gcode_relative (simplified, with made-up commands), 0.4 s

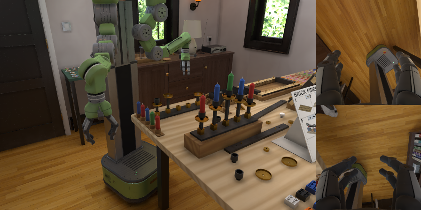R 494 -578 151, -1 0 -100, -44 -90 0, 55, tips 18 -35 146, 18 35 147, -18 36 147, -18 -35 147. L 128 464 128, 0 0 -100, 70 -71 0, 126, tips 18 74 147, 18 -74 147, -18 -74 147, -18 74 147. Base. Camera 1159 -981 599, -62 68 -40, 74 67 -2

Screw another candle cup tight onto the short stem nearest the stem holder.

T1 G91 G1 X0.0 Y0.0 Z0.0 A0.0 B0.0 C0.0 S54.5
M100 (base) -6.1 -76.5 12.6
